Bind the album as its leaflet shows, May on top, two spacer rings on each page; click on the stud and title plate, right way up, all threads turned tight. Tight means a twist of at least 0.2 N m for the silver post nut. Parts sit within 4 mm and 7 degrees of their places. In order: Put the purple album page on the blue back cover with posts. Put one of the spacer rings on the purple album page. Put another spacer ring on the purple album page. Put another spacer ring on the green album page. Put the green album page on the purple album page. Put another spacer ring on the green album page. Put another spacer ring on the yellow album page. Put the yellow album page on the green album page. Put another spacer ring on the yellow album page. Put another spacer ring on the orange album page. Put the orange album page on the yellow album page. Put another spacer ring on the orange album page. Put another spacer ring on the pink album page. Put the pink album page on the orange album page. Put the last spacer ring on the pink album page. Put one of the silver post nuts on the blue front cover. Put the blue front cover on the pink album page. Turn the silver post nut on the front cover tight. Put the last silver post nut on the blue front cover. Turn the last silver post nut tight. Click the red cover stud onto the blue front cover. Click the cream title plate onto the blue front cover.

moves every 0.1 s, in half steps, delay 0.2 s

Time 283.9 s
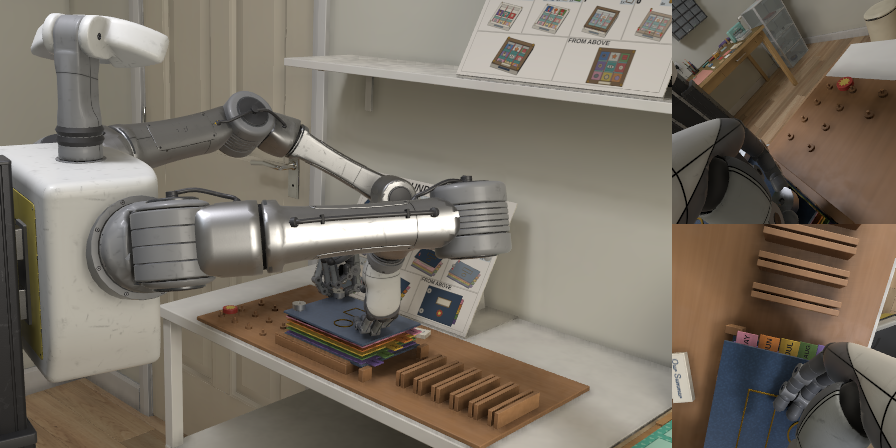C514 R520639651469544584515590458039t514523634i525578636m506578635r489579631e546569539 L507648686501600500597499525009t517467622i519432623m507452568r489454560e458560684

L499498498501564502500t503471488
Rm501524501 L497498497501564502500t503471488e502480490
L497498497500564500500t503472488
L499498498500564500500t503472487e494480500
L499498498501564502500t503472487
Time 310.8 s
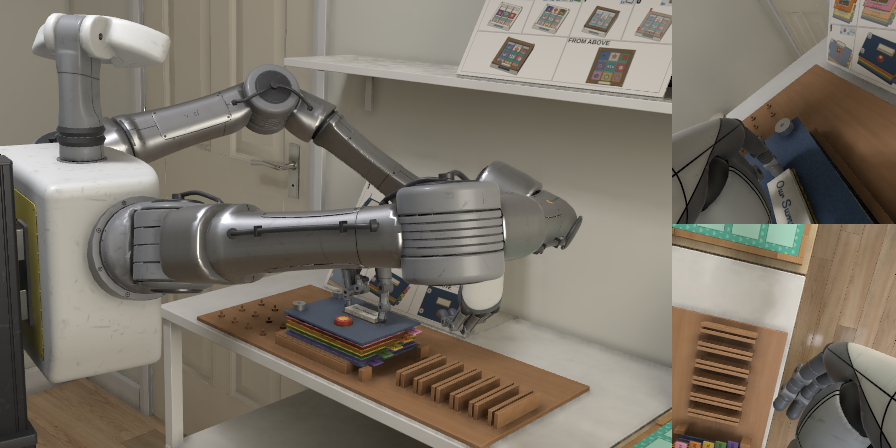C514 R550608577469544585515590459040t514523634i525578636m507579635r489579631e528553466 L519646661500600500569500427055t511498634i516402635m507452568r489453560e470546663

hold
Lt500502500m500501504r500501503
Lt500499500m500501507r500501505
L497496500m500502508r500501506
L497492500m500500507r500501506
L497488500m500500505r500501505
L496484501i500501500r500502504
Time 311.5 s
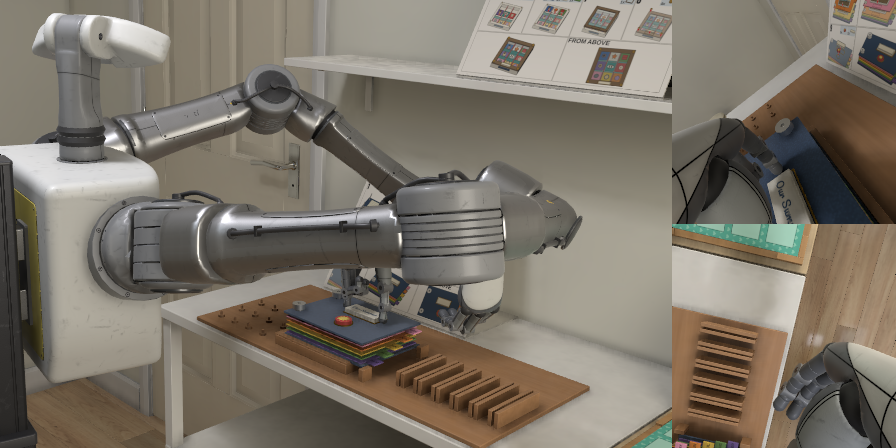C514 R550608577469544585515590459040t514523634i525578636m507579635r489579631e528553466 L519645661500600500569500427058t510500634i516398635m507454576r489454566e470546662

L496484501
Lm500500501
Lr500500501
hold
hold
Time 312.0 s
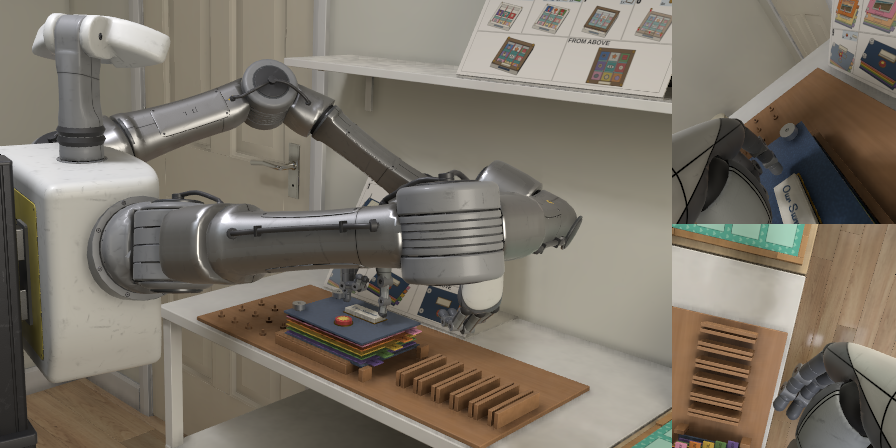C514 R550608577469544585515590459040t514523634i525578636m507579635r489579631e528553466 L519643661500600500569500427058t510500634i516399635m507453580r489457571e469544663

L498500501t501496500i500506500
Lt501492499i500509497
Lt502490496i500511494
Lt502491494i500506495
Li500504495
L497500500t500497498i500502500
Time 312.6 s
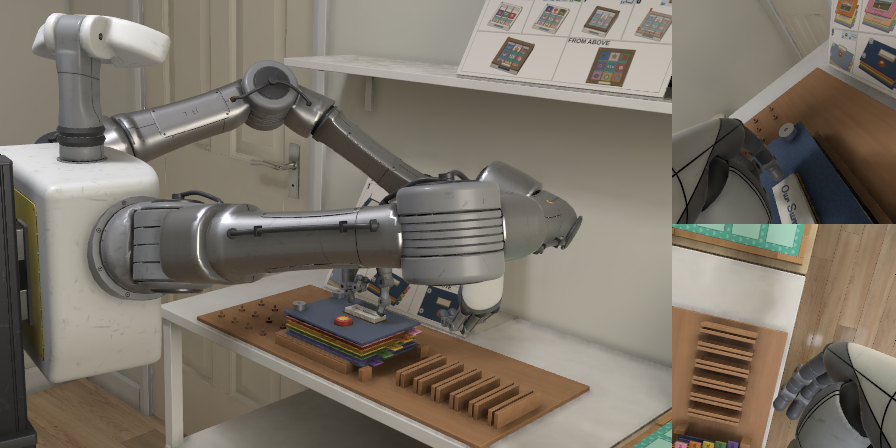C514 R550608577469544585515590459040t514523634i525578636m507579635r489579631e528553466 L519643661500600500569500427040t513489630i516411630m507453580r489456571e469545663

L497506500t500495500i500506499m500500498r500500498
L496514501t500499499i500501500m499500500r499500500
L496518501t500497500i500503499m500500499r500500499
L497520500t500495499i501505499m500500497r500500497
L497526500t500494500i501505499
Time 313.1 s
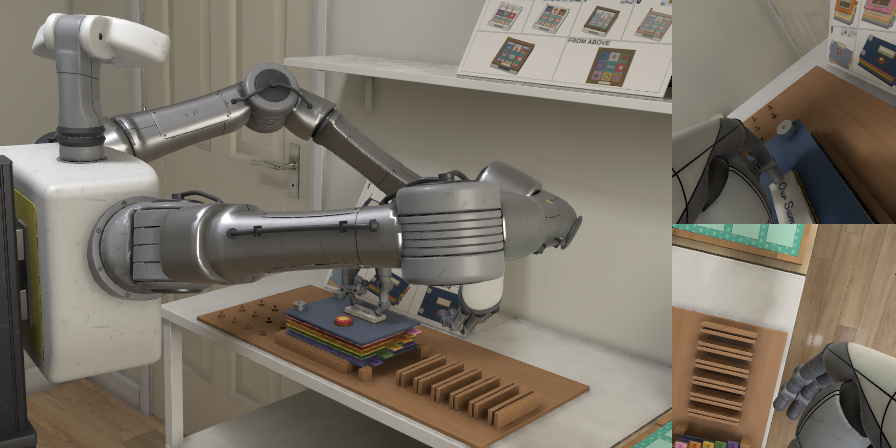C514 R550608577469544585515590459040t514523634i525578636m507579635r489579631e528553466 L519645661500600500569500427034t514484627i516415628m507453579r489456571e470546663

L497534500t500495500m500500497r500500497
Lt500496500i500503500m500500497r500500497
L497528503t500499500i500500501m500500497r500500497
L497516503t500500501i500499502m500500497r500499498
L497502503t500501501i500497502m500500499
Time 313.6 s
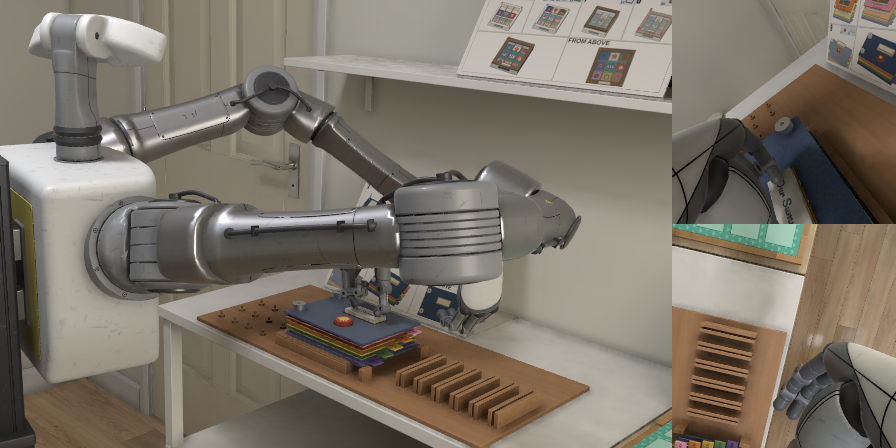C514 R550608577469543585515590459040t514523634i525578636m507579635r489579631e529553466 L519646661501600500569500427030t514482625i517418625m507453574r489456565e470548663

L497488503m500500501r500500501
L496478501t500502501m500500503r500500502
L494480500t499503500i499497500m500500507r500501506
Lt499503500r500501506
L497496500i500498500
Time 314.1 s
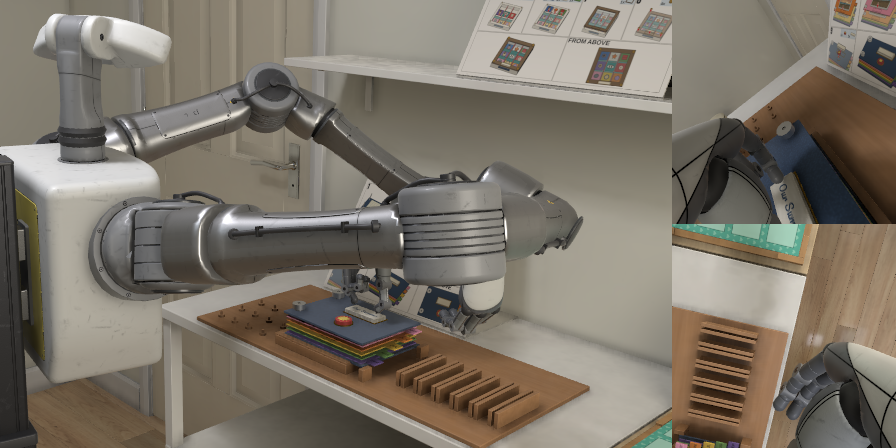C514 R550608577469544584515590459040t514523634i525578636m507579635r489579631e528553466 L519643661500600500569500427033t514483626i517415627m507453576r489456567e469545663

hold
hold
Rt500497500i500503500m500503500r500503500 L496482501t500501502i500498502
Rt499494500i500507500m500506500r500507500 L494462500t499505506i500495506
Rt499491500i500510500m500509500r500510500 L486444499t498506507i500496507
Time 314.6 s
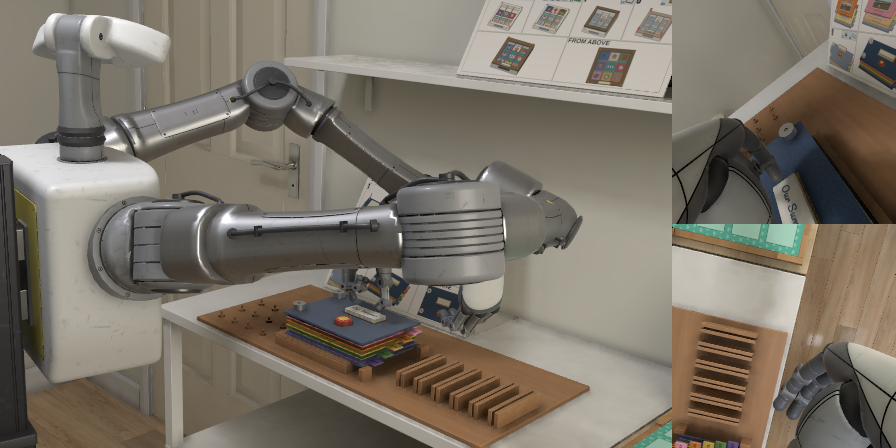C514 R550608577469544585515590459041t514522634i525579636m507580635r489580631e528553466 L519642661500600500569500427037t513486626i516413628m507453580r489457572e469544663

Rt498489500i500511500m500510500r500511500 L475434498t498510505i500493505
Rt498489500i500511500m500511500r500511500 L461430497t498509503i500489503
Rt498489500i500511500m500511500r500511500 L449432496t498511501i500487501
Rt498489500i500511500m500511500r500510500 L448440494t498510500i500488500
Rt498489500i500510500m500511500r500510500 L452450496t498509499i500490498
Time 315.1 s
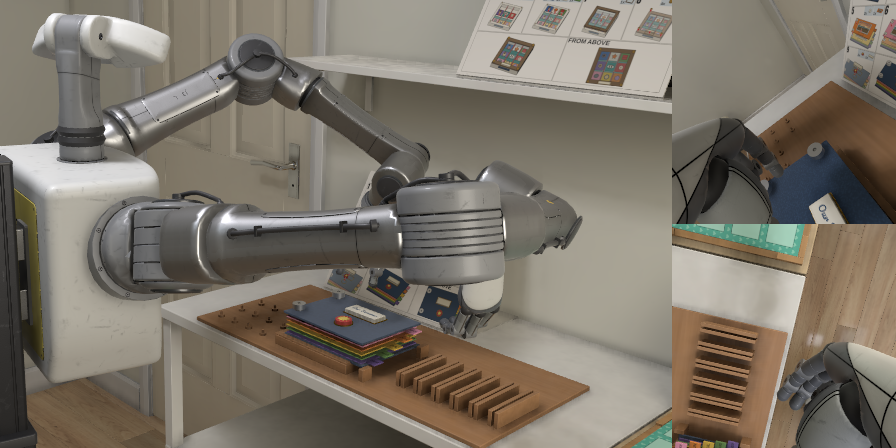C514 R550608577469543585515590459072t511507634i525596636m507595635r489596632e528553466 L512624660501600500568500427058t510499634i516397636m507453580r489457572e460530666

Rt498489500i500510500m500511500r500511500 L463462497t499507499
Rt499490499i500508500m500510500r500510500 L475474498e486480499
Ri500506499 L486486499i500497499
hold
hold
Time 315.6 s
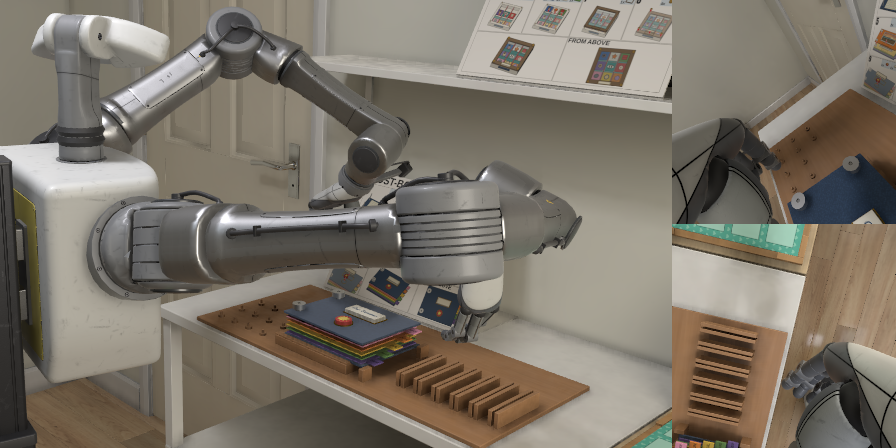C514 R550608577469544585515590459104t509490633i525611635m507612635r489612632e528553466 L504615659501600500568500427072t509510633i516392635m507453580r489457572e453522668

L496500501
hold
hold
R496496501
R494498502
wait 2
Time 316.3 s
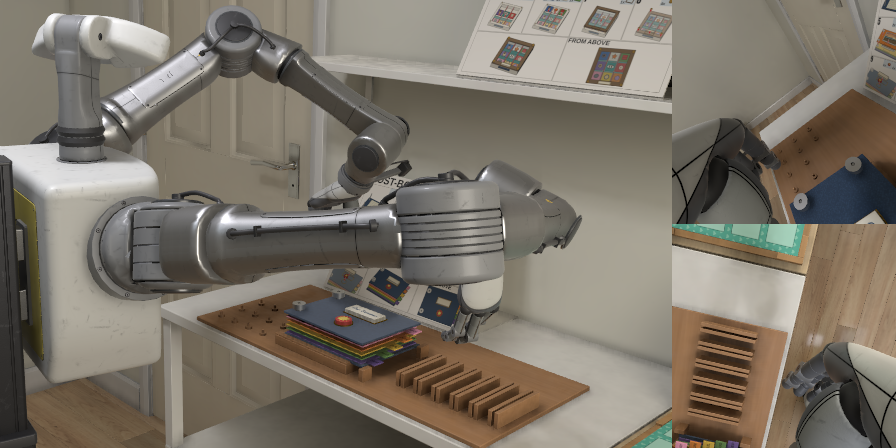C514 R550608577469544585515590459104t509490633i525611635m507612635r489613632e528553466 L503615659500600500569500427072t509510633i516391635m507453580r489457572e453522668

hold
hold
hold
hold
hold
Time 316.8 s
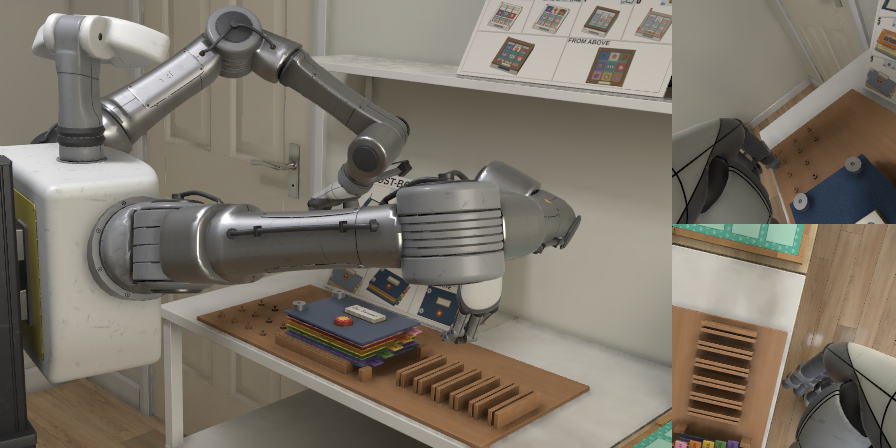C514 R550608578469544585515590459104t509490633i525611635m507612635r489613632e528553466 L503615659500600500569500427072t509510633i516391635m507453580r489457572e453522668

hold
hold
hold
hold
hold
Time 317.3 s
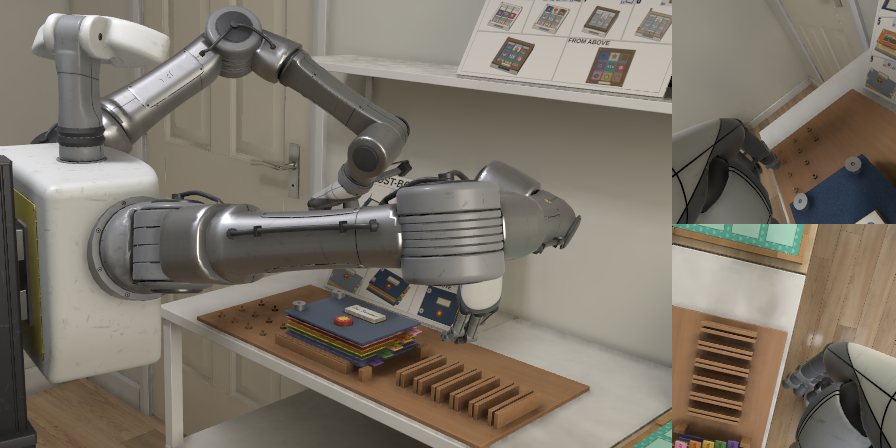C514 R550608578469544585515590459104t509490633i525611635m507612635r489613632e528553466 L503615659500600500569500427072t509510633i516391635m507453580r489457572e453522668

done
